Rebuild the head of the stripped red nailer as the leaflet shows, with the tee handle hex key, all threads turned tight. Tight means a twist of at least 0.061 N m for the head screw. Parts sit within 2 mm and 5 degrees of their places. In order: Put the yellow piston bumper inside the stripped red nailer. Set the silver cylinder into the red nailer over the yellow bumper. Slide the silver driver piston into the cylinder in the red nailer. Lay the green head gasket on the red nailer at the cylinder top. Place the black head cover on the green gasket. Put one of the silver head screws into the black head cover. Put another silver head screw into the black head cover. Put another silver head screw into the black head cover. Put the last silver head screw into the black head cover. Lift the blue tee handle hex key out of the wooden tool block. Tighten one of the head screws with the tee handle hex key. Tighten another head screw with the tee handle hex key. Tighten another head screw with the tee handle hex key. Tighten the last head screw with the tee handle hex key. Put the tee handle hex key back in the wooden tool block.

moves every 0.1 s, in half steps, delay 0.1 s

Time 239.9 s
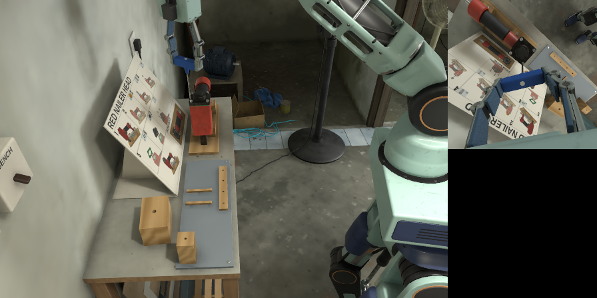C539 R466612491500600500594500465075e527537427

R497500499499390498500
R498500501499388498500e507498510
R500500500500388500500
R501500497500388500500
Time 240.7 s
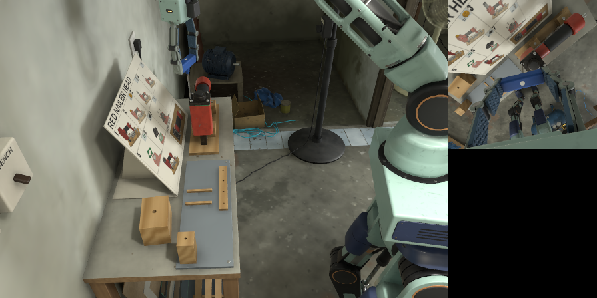C539 R466612491500600500522500597075e532535433

R500500500500388500500
R502498499500388500500
R502500499500388500500
R500500500500388500500
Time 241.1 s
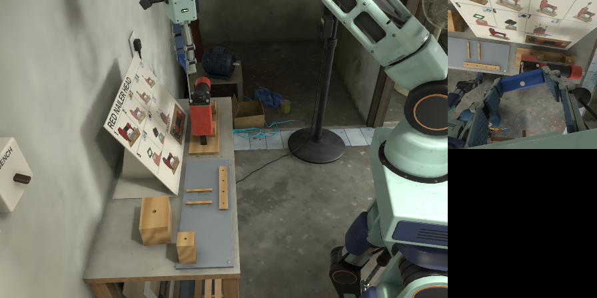C539 R466612491500600500441500581075e535534437

R500500500500386500500
R500498500500388500500e507500510
R502500499499390498500
R501500497499390498500
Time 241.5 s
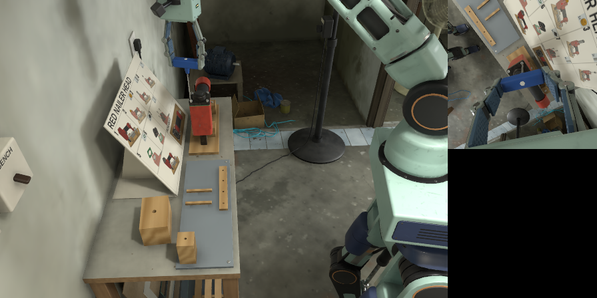C539 R466612490500600500400500508075e537534439

R501500502500388500500
R501500502500392500500
R503500501500422500500
R500500500500454500500
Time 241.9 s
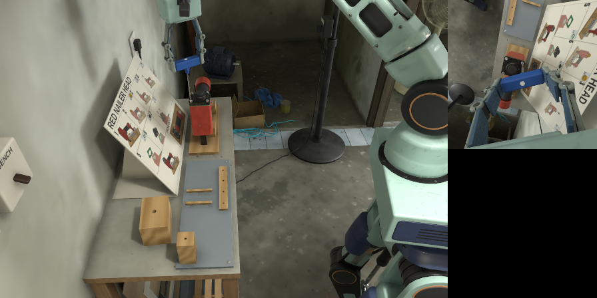C539 R466613491500600500422500438075e540533443

R500498500500480500500
hold
R500500500500500500500
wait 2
R500502500
R502506499
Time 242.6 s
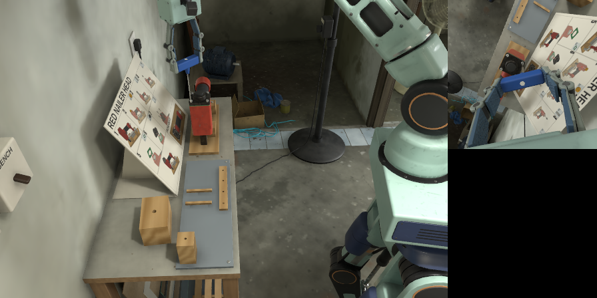C539 R466612491500600500428500431075e540534443

R502510499500498500500
R500512500500506500500
R499510498500550500500
R499508498500594500500
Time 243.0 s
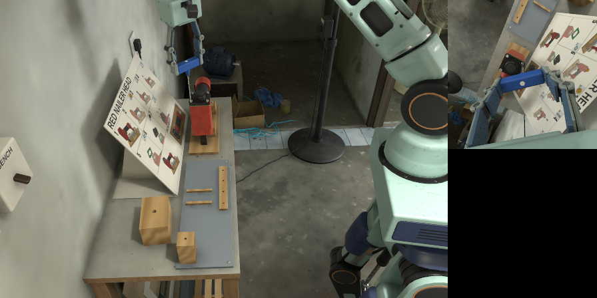C539 R466614491500600500423500436075e539534442

R499508498500612500500
R497508499500616500500
R497508499500618500500
R497508499500618500500
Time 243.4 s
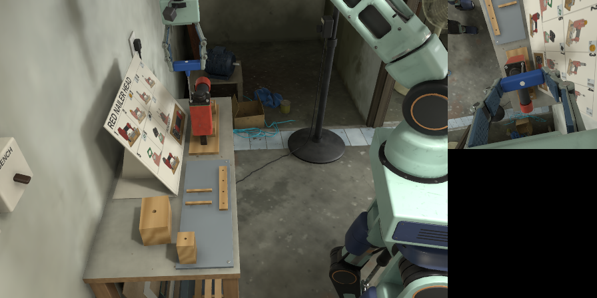C539 R466614490500600500401500515075e537534439

R497508499500616500500
R497508499500618500500e482504478
R498508501500616500500
R498508501500618500500
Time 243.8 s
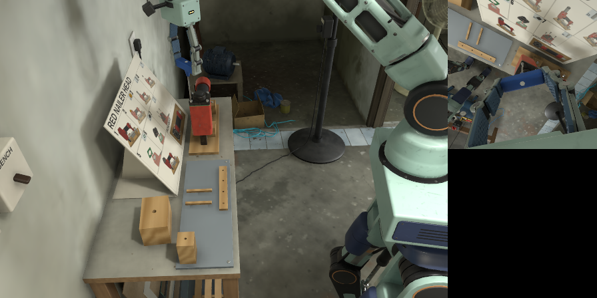C539 R466614491500600500449500586075e534534435

R498508501500618500500
R498508501500616500500
R498508501502616499500
R498508501502620499500
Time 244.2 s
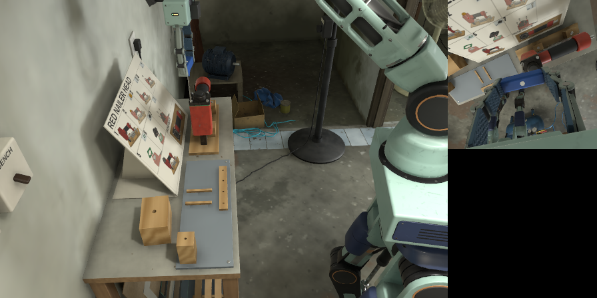C539 R466614491500600500534500594075e531536433

R500508500501620502500
R501508502501618502500
R500508500500616500500
R498508501502620499500e480514479
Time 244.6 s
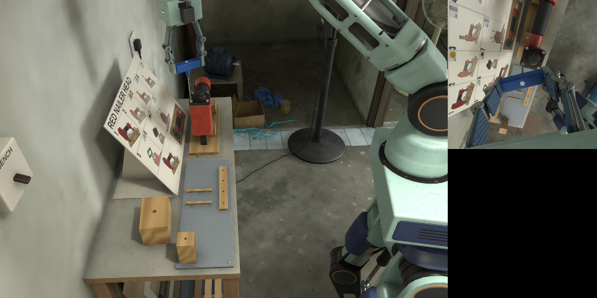C539 R466614491500600500595501533075e529537430

R500508500502620499500e479514477
R500508500502616499500
R500508500500616500500
R500508500500618500500
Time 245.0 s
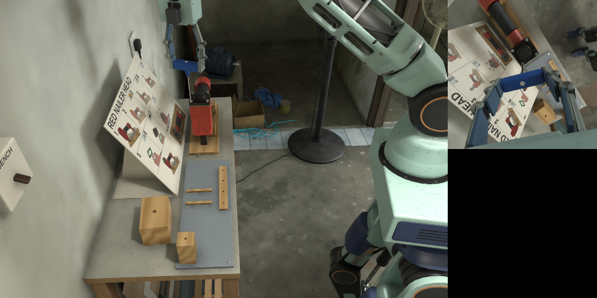C539 R466615491500600500585500447075e525539426

R500508500502618499500
R499508498502610499500
R500508500500570500500
R500508500
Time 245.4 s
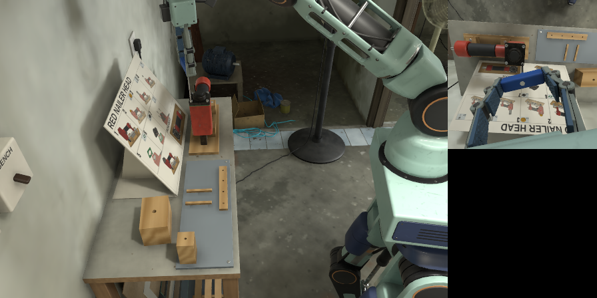C539 R467615491500600500519500402075e523541424

hold
hold
R500496500
R500486500500492500500
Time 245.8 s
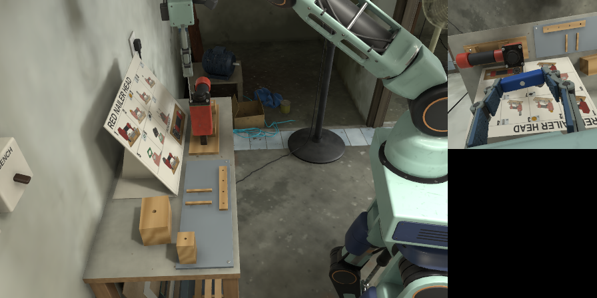C539 R467615491500600500515500401075e523541423

R500484500500454500500
R500484500500410500500
R500494500500390500500
R498502501500388500500e506494508
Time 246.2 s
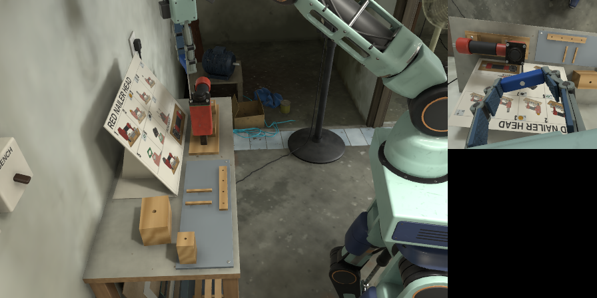C539 R467612491500600500557500418075e525539426

R498502501500388500500
R500500500500388500500
R500500500499388498500
R500500500499388498500
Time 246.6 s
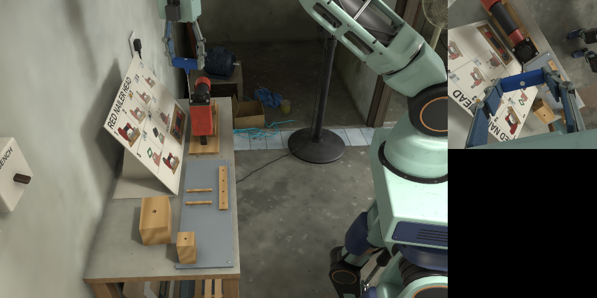C539 R466613491500600500599500490075e527537428

R498500501500390500500
R499498498500388500500
R499500498500386500500
R500500500500388500500
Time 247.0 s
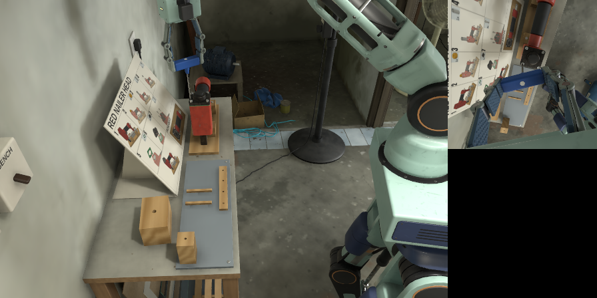C539 R466612491500600500573500568075e530536431

R500500500500388500500
R502500499500388500500
R501500497499388498500
R500500500499388498500e507498510
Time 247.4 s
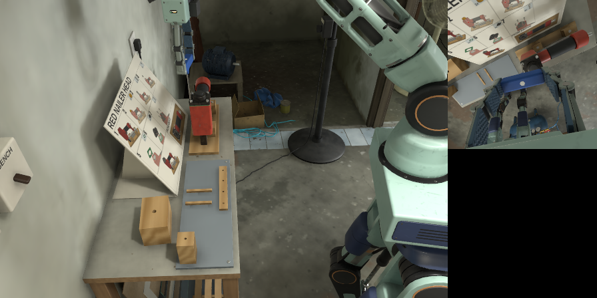C539 R466613491500600500496500600075e533534435

R500500500500388500500
R501500497500386500500
R502498499500388500500
R500498500500386500500
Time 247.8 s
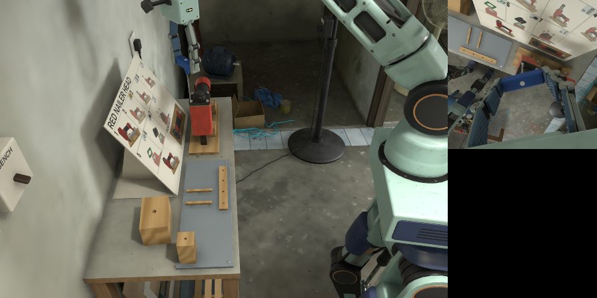C539 R466613490500600500422500562075e536533437

R500500500500388500500
R500500500500390500500
R500500500500388500500
R503500501500392500500
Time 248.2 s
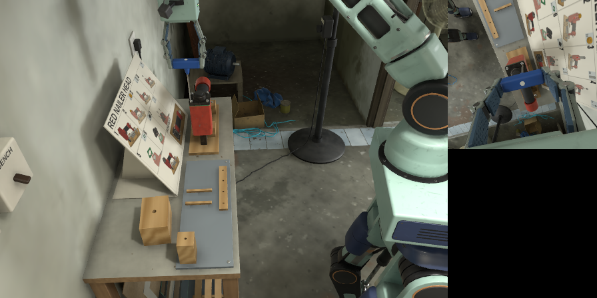C539 R466613490500600500402500482075e538533441

R503500501500422500500
R500498500500456500500
R500500500499480498500
hold
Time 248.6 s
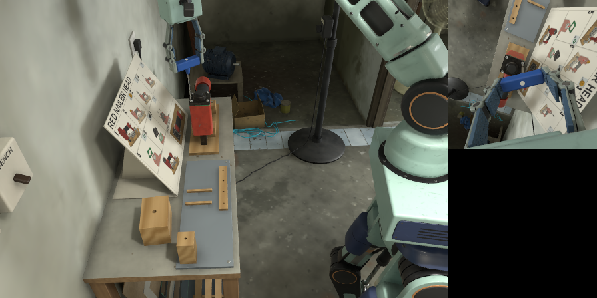C539 R466612491500600501423500436075e540533443

hold
R499498498
R499498498500498500500
hold
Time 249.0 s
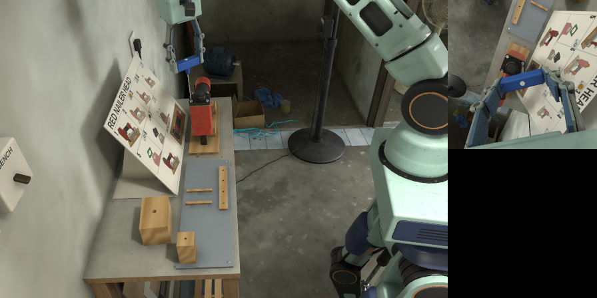C539 R466613491500600500424500435075e540533443

R500500500
R500502500
R500508500
R500512500
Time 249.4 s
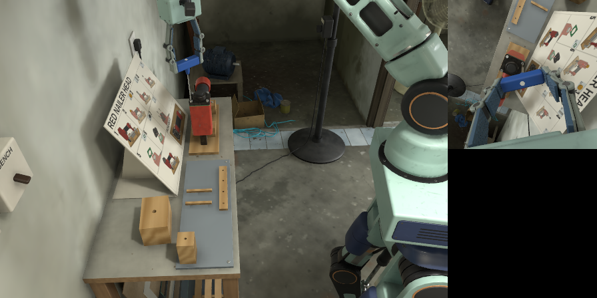C539 R466613490500600500424500435075e539534443

R500512500501526502500
R499510498501574502500
R497508499500606500500e483504480
R497508499500616500500
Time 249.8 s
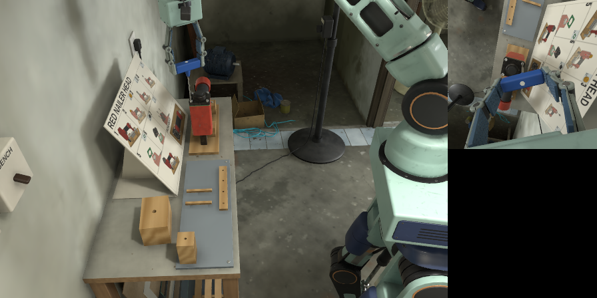C539 R467614490500600501406500467075e538533440

R497508499500616500500
R497508499500618500500
R497508499500618500500
R497508499500618500500
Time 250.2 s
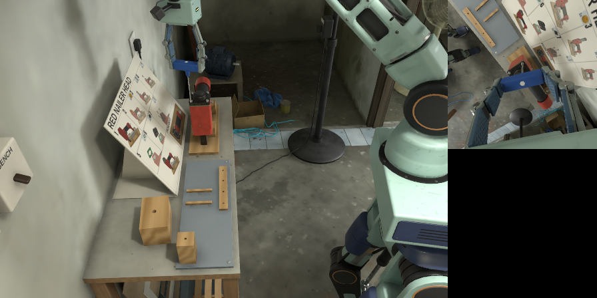C539 R466614490500600500414500551075e535534437

R498508501501618502500
R498508501501620502500
R498508501500618500500
R498508501500616500500
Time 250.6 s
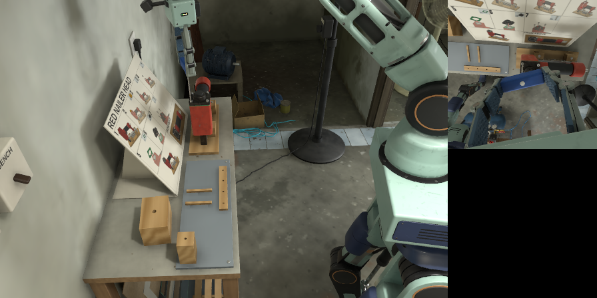C539 R466615490500600500486500599075e532535434

R498508501501618502500
R498508501501620502500e482508478
R498508501500618500500
R498508501500618500500
